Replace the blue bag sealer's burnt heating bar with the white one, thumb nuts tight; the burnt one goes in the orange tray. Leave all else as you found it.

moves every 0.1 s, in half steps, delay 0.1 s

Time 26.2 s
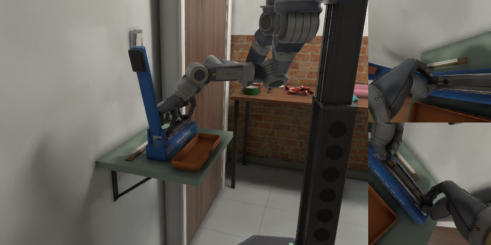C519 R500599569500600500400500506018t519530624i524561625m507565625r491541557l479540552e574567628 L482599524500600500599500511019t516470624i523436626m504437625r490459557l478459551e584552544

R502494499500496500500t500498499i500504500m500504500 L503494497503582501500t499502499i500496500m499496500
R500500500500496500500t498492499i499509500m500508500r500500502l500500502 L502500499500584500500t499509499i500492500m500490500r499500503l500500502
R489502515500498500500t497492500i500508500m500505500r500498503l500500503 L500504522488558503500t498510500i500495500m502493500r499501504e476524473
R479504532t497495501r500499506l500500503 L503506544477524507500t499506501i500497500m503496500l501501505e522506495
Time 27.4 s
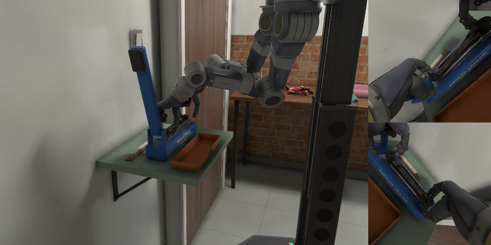C519 R503598566500600500400500504039t515521624i524573625m507577626r490540566l478540559e574569626 L482598520495599487585498447040t515479624i525423626m506426625r490460565l478461559e577566530

R464500538 L487496553m500499500e498484520
R488500576i500501500 L526498576m500499500e542494513
R525500567i500501500 L554496549e561506497
R551498540t492505499i500501500m500501500 L563494507t504495500e560514482
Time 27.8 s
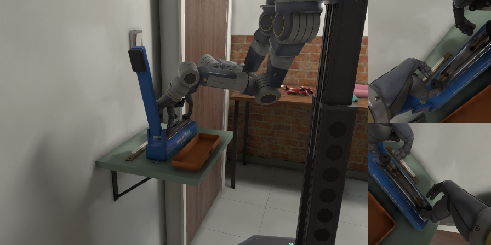C519 R497598570501600499400501503040t522516625i524571625m507572625r490540566l479539560e573567628 L480598527495599487585497447041t511483625i524428626m506427625r490460566l479460559e577564533

R545498488 L534498467e523514482
R517498452t499501500 L492502449t500499500e481510490
R501500433 L470504441m500501500e457506496
R498500427 L464506437e453504495
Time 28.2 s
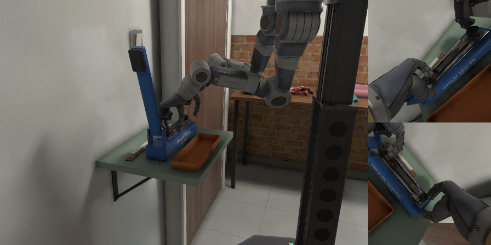C519 R504598573499600500400499505039t515521624i523578626m507573625r490540566l479539560e580569628 L487597526494599487584498446038t515479625i524428626m507424625r490460566l479460559e582566530

R480498452i500494499m500497500 L463504468i499502499m499506500e455494505
R458498487i500498500m500495499 L462500513i499505499m500501500e462482518
R463500537 L488496555e499486518
R488500576 L526498574e541494511
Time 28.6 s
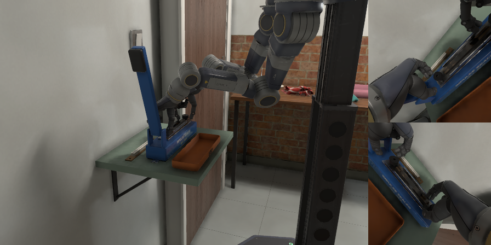C519 R498598563500600500400500504036t515521624i524572625m506573625r490540566l479539560e571569623 L478598520495599487585497447036t515479625i524428625m506428625r490460566l479460559e572565531

R525500567 L554498547e559506497
R551500540t492505499m500501500 L563494507t505496500e558514483
R545498488 L532498468
R518496454 L493500451
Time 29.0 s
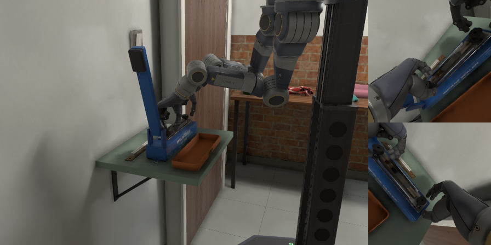C519 R502598576500600499400500504037t515520624i524572625m506572625r490540566l479539560e582569628 L487598529495599487585498447037t515479625i524428625m506428625r490460566l479460559e584566530

R501498435 L470504443
R498500427 L465506436
R480500450i500494499 L463502468i499501500m499506499
R458498487i500498500m501495500e455488497 L461500511i499505500m500502500
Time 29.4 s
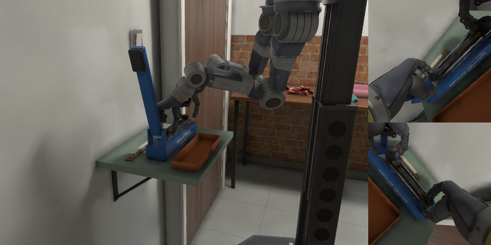C519 R503598566500600500400500504039t515521624i524574626m506577626r490540566l479539560e578572622 L482598520495599487585497447039t515479625i525423626m506426625r490460566l479460559e577567528

R465498536m500498500e489486520 L487496553m500501500e496482523
R488500576i500501500e532492532 L526498574m500499500e541492516
R525500567e560502525 L554498547e559506497
R551500542e566506514 L563496507e558516479
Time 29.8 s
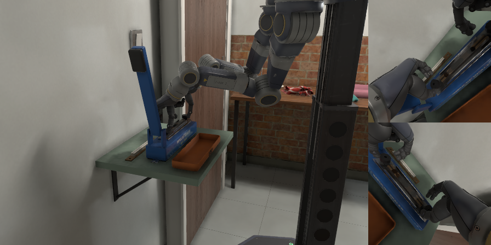C519 R497598570501600499400501503041t522516625i524572626m506572625r490540566l479539560e576570624 L480598527495599487585497448040t512483625i524428626m506428625r490460566l479460559e577565532

R545500488e534510493 L532498468i500499500e524516479
R517496452 L494500448t500499500e481508490
R501498433 L470504441e460504497
R498500427i501494499 L464506437e454502497
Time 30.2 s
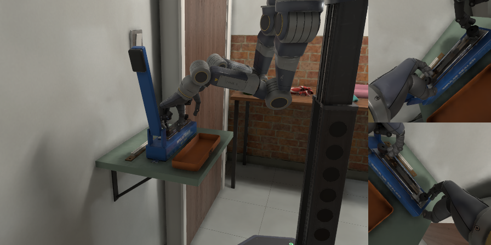C519 R504598573499600500400499505039t515521624i523578626m506572625r490540566l479539560e583572624 L487597526494599488584498446039t515479625i524427626m508423626r490460566l479460559e582567528

R482500451i500494500m501498500 L463502468m499507499e455494507
R458500487i500498500m501495499 L461498511i499506499m500502500e462484518
R463500537m500499500 L488496555i500502500e497486519
R488498576i500501500 L526498576m500499500e539494512
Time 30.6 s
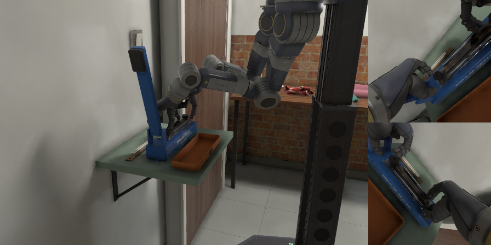C519 R498598563500600500400500503036t515521624i524572625m507573625r490540566l479539560e574572619 L478598519495599487585497447036t515479625i524427626m506428625r490460566l479460559e572566530

R525500567 L554498547e561506495
R551498540 L563494507e558516479
R545498488t498503500 L534496467e523516478
R517498452t500501500 L494500448e481508490
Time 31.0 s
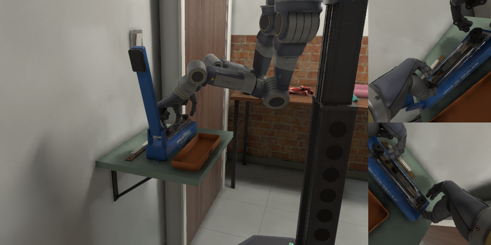C519 R502598576500600499400500504037t515520624i524572625m506572625r490540566l479539560e586573623 L487598529495599487585498447037t515479625i524428626m506428625r490460566l479460559e583567528

R501498433 L470504441e458504498
R498498427i501493499 L464508437e454502499
R480500452i500493499 L460504466i499502499m499507499e455492507
R458500487i500499500m501495499 L461498510i498505499m500502500e461482520
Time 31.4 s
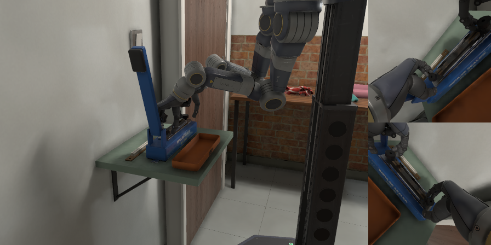C519 R503598566500600500400500504039t515521624i524573625m506577626r490540566l479539560e581575617 L482598520495599487585498447039t515479625i525423626m506426625r490460566l479460559e577568527

R463500537 L489496552e498486520
R488500576 L526498576m500499500e539496512
R525500567m500501500 L554498547e558508494
R551498542t492505500 L563496507e557516477
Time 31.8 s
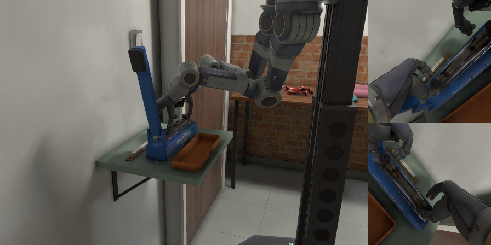C519 R497598570501600499400501503041t522516625i524572625m507572625r490540566l479539560e579573619 L480598527495599487585497447040t511483625i523428625m506428625r490460566l479460559e577566530

R544498508t497503500 L543496485
R518498497t500501500
hold
L499502498
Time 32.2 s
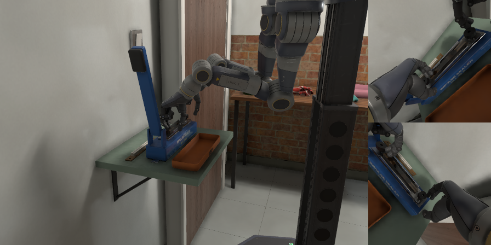C519 R504598576500600500400500504037t514521624i524573625m507573625r490540566l479539560e590575620 L489597528494599487585498447036t515479625i523428625m506427625r490460566l479460559e585568527

hold
hold
hold
hold
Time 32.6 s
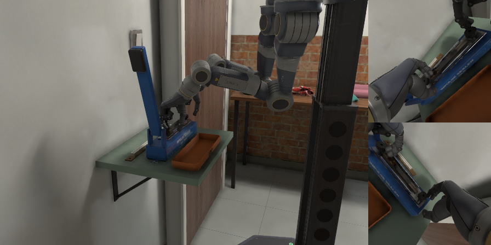C519 R504598576500600500400500503036t515521624i524573625m507573625r490540566l479539560e589575620 L489598528495599487585497447036t515479625i523428625m506427625r490460566l479460559e585568527

R503498497 Lm500501500
L503500497
L503500497
Lm500502500
hold
R502498488 L497500488
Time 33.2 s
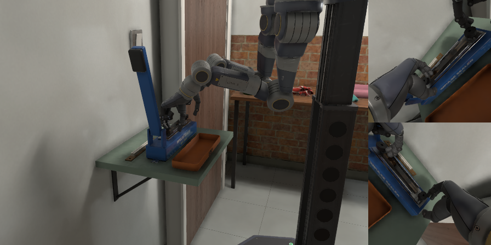C519 R504598576500600500400500504037t515521624i524573626m507573625r490540566l479539560e589575620 L489598528495599487585497447037t515479625i523428625m506427625r490460566l479460559e585568527

R503498464i500499500 L485502469
R503498443 L475502450
R501498428i501496499 L467502436
R492498438i501491499m500499500 L464502448m498509498
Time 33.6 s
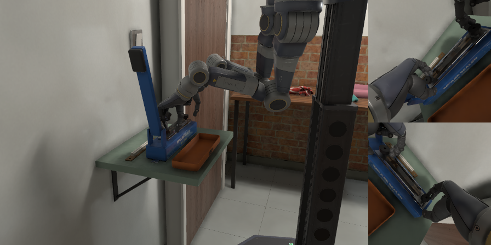C519 R504598571500600500400500504040t515521624i523579626m507573625r490540566l479539560e587576616 L486598524495599487584498446039t515479625i523428625m508421627r490460566l479460559e581569526

R469500467 L461502488m499504499e458484519
R456500514i500500501 L471498535m500500499e478480526
R472500563i500502500 L506496569m500498501e520490518
R505500580 L542498567e553502502
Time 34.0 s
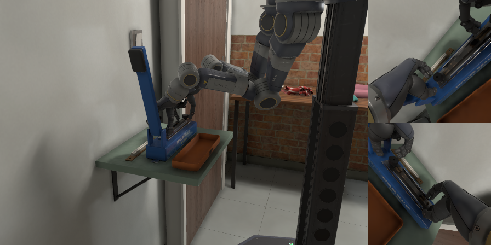C519 R498598564500600500400500503035t515522624i524571625m507573626r490540566l479539560e578575614 L478598521495599487585497447035t515479625i523428625m506429625r490460566l479460559e573566529

R542498556t495502500e572512497 L563496528e562514483
R552498511t494506499e560512484 L552494483
R532496468t499501500e520510475 L512498456
R509496442 L480502446
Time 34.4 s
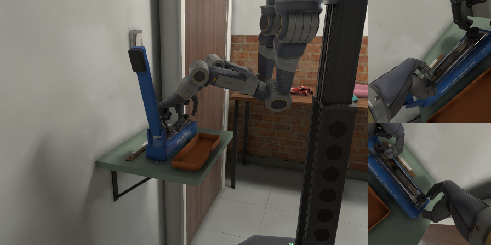C519 R503598576500600499400500504037t515521624i524573625m507572625r490540566l479539560e590577614 L488598528494599487585498447037t515479625i523428625m506427626r490460566l479460559e584569526

R500498426i501496500 L465506436m499504499
R490500439i500491500 L463504450m499509498
R469500467i500496500 L460500486
R459498510i500499500m500497499 L472496533m500500499
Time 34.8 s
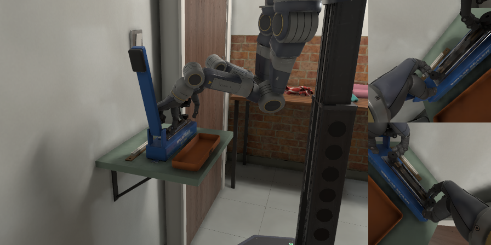C519 R502598565500600500400500504038t515521625i524573626m506575626r490540566l479539560e584578610 L481598518495599487585497447038t515479625i524425626m506427626r490460566l479460559e576569526

R474500558i500501500 L508498568m500499500e519488520
R503500576e546504507 L540498566e551498508
R538500556m500501500e568512486 L557496529e555510486
R552498518t495506499e565512478 L551496488
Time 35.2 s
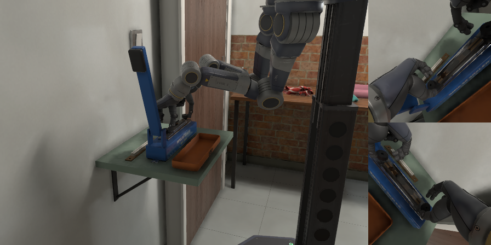C519 R497598573501600500400501503041t519516625i524572626m506572625r490540566l479539560e584577613 L482598528495599487585497447038t513481625i523428625m506428625r490460566l479460559e578567528

R535496475t499502500e528508478 L519498462
R511496448e489506479 L486500450
R500498431 L467504440
R496500431i501492499 L465506441m498507499
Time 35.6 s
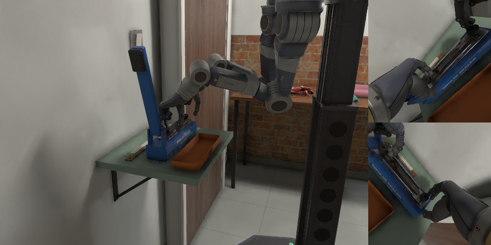C519 R504598573499600500400499505040t514521625i523579626m506573625r490540566l479539560e591579608 L487597525494599488584498446040t515479625i523428625m508421626r490460566l479460559e582569525

R477500455i500494499m500496500 L463502472m499506499
R457498496i500499500 L463498520i499506500m500501500
R467498546 L494496559i500501500
R493500578i500501500e533500512 L532498573e544496508
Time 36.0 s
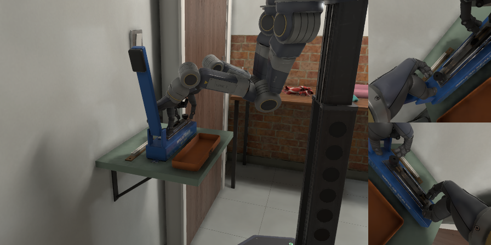C519 R498598564500600500400500503036t515521625i524571625m506573626r490540566l479539560e580577610 L478598520495599487585497447036t515479625i523428626m506428625r490460566l479460559e573568527

R527500562e558506500 L553498541e555506493
R548498532501500502500t493506499e566510486 L557494503e551516477
R543498489t498502499 L533496469e523516478
R519496456t500501500 L496500452e487508490
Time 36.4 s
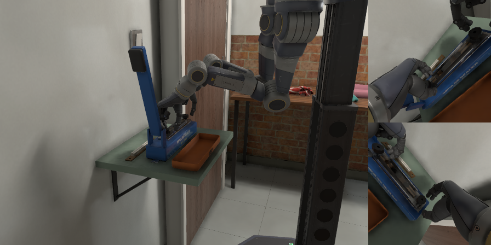C519 R502598576500600499400500503036t515521625i524572625m506572626r490540566l479539560e591578610 L487597529495599487585498447036t515479625i524428626m506428625r490460566l479460559e583569525

R503498438t501500500 L473504444e464502497
R500500426 L465506434e457500500
R486500445i501492499 L464504459m498508499e456494509
R463500478i500497500m501494498 L460500501i499506499m499503499e458482524
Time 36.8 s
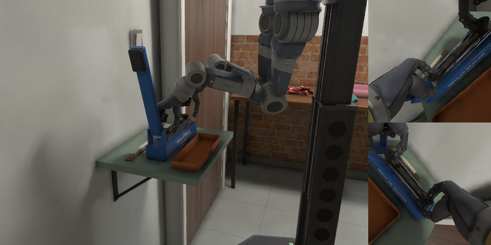C519 R503598567500600500400500504039t515522624i524574625m505578627r490540566l479539560e588579607 L483598520495599487585498447040t515479625i525422626m507426626r490460566l479460559e578570524

R459498527i500499500 L479496545m500500499
R480498573i500501500 L519496574m500499500
R512500573m500501500e551506503 L547498557
R540498544t493504499i500501500e562510488 L556496516
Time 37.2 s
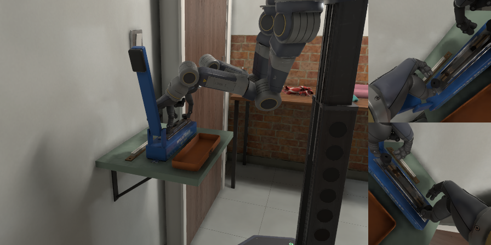C519 R497598570501600499400501503039t521517625i524571625m506572625r490540566l479539560e583577611 L480598526495599487585497448039t512482625i524428625m506428625r490460566l479460559e576568527

R548498506e554510480 L546496481
R529498471t499501500e521508478 L514498460
R509498449 L482502449
R503498432 L466504438
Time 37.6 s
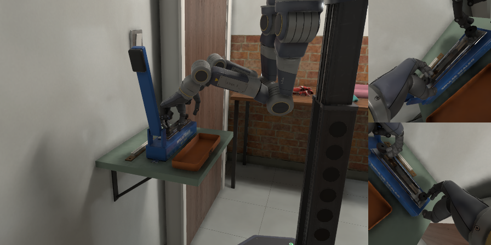C519 R504597575499600500400499504038t515521624i523575626m506573625r490540566l479539560e593579607 L488597527494599488585498447038t515479625i524428625m507424626r490460566l479460559e583571523

R495500435i501492499 L467504444m499509498e458494508
R475500459i500494500m501495500 L461502479e457484522
R457500500i500499500 L465498525i498506500m500501500e468480528
R467498552m500499500 L497498562i499501500e508488519
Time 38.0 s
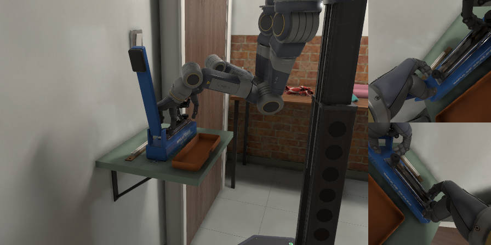C519 R501598563500600500400500503036t515521624i524572625m506573625r490540566l479539560e583578608 L480598518495599487585497447036t515479625i524427625m506429625r490460566l479460559e574569525

R495498578e536504509 L532498569e543500504
R529500560i500501500e557510492 L552496537m500499500e551512488
R546500529t495506499e563512479 L554496500t503496499e548516474
R541498490e542508476 L534498471
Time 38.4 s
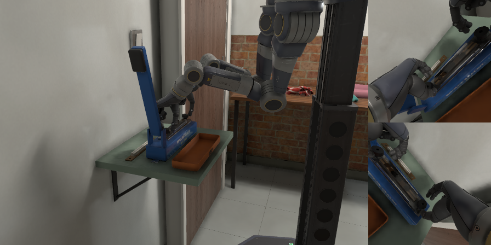C519 R499598575500600500400500503038t516520625i524572625m506572625r490540566l479539560e588578610 L484598529495599487585497447037t515480625i523428625m506428625r490460566l479460559e580569526

R519496458 L498500453
R504498440t501500500 L474502446t500501500
R501498428i501494499 L465504436m498505499
R489500446i500492499 L466504458m499508499
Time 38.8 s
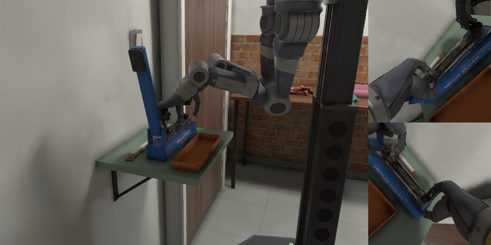C519 R504598571500600500400500504039t515522624i524579626m506574626r490540566l479539560e591580605 L485597523494599487585498447039t515478624i524426625m507422626r490460566l479460559e580571523

R463502478i500498500m501494499 L461502499i500507500m500502500
R458498524 L477498544i500502500e483480528
R476498568 L514498572m500499500e526490517
R508500572i500501500e547506505 L544498560e549504498
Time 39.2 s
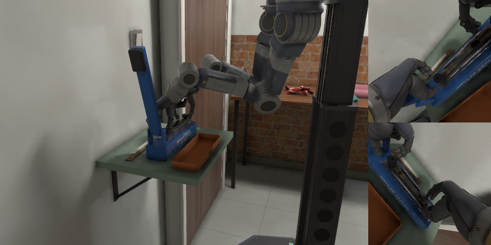C519 R497598565500600501400500503035t515522624i524572625m507572625r490540566l479539560e580577610 L478598522495599487585497447036t515479624i524428626m506428625r490460566l479460559e573568526

R536500546t495505500e561512486 L553496519t501496500e548514480
R548500513m500501500e560510478 L549496487t500498500e540518471
R534498499 L531498481e524512479
R514498497
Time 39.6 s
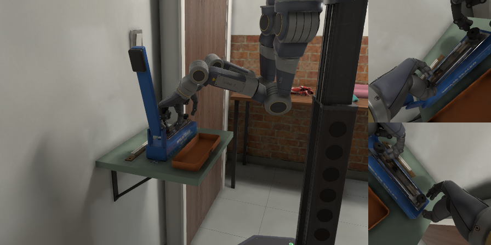C519 R503598576500600499400500503036t515521625i524573625m507572625r490540566l479539560e593579608 L488597529495599487585498447036t515479624i523428625m506428625r490460566l479460559e584571522

L501500497
Ri500499500
hold
Ri500499500
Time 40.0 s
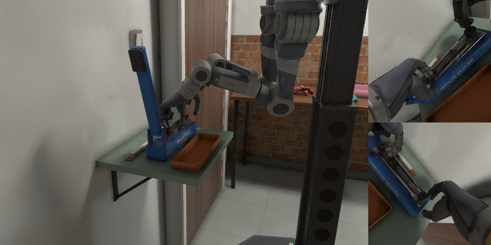C519 R504598576500600500400500503037t515522625i524573625m507573625r490540566l479539560e594579607 L489597528495599487585497447036t515479624i523428625m506427625r490460566l479460559e584571522

R504498488 L498500490
R502498467 L485500469
R502498445 L473502450
R501500433 L469506439
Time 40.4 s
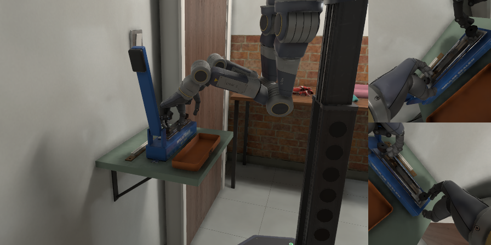C519 R504597574500600500400500504038t515522625i523576626m507573625r490540566l479539560e593579606 L488597526494599487585498447038t515479624i523428625m507424626r490460566l479460559e583571522

R492500443i500493500 L469506454m500507499
R469502472i500497500m500494499 L462502492
R454500514i500499500 L469498536i500504499m500501500e475478529
R471498561i500501500m500499500 L506498567i500501500m500499500e517488521
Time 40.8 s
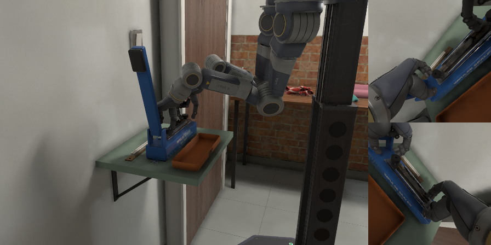C519 R500598563500600500400500503036t515521625i524571626m507573625r490540566l479539560e583578608 L480598518495599487585497447036t515479624i523427625m506428625r490460566l479460559e574570523

R500500575 L539498568e545502503
R526500552 L545496531i500499500e544510486
R537500517t498505499e557514460 L539496495e534512478
R539500499t500501499e551510460 L536498481e529514475
